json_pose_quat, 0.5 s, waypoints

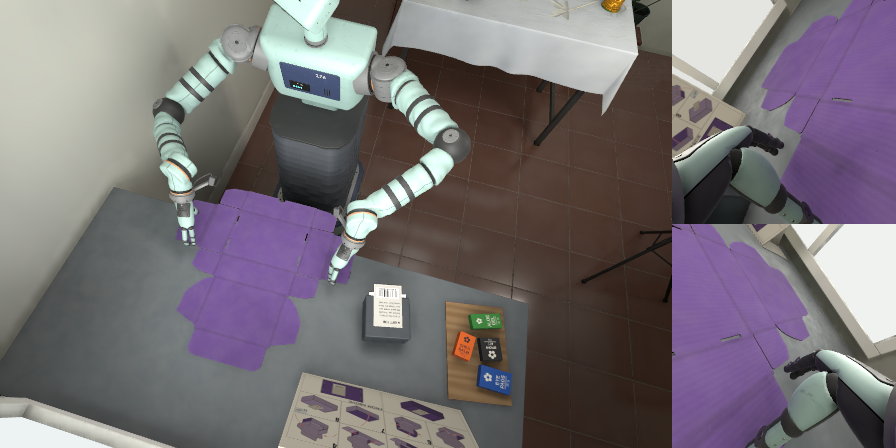R 628 -209 840, -7 -8 -99, 96 26 -9, 81, tips 13 -10 103, 18 89 104, 3 90 105. L 619 239 840, -7 7 -99, -96 26 9, 81, tips 13 10 103, 18 -89 104, 3 -90 105. Base. Camera 991 272 1863, -44 -7 -90, -27 96 6
{"right": {"position": [0.628, -0.209, 0.840], "rotation": [0.004, -0.606, -0.794, 0.052], "gripper": 0.081, "thumb": [0.013, -0.010, 0.103], "index": [0.018, 0.089, 0.104], "middle": [0.003, 0.090, 0.105]}, "left": {"position": [0.619, 0.239, 0.840], "rotation": [0.006, 0.608, -0.793, -0.050], "gripper": 0.081, "thumb": [0.013, 0.010, 0.103], "index": [0.018, -0.089, 0.104], "middle": [0.003, -0.090, 0.105]}, "base": [0.000, 0.000, 0.000]}

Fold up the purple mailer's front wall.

{"right": {"position": [0.648, -0.092, 0.840], "rotation": [0.089, -0.607, -0.788, -0.061]}, "left": {"position": [0.573, 0.197, 0.845], "rotation": [0.085, 0.638, -0.740, 0.192]}}
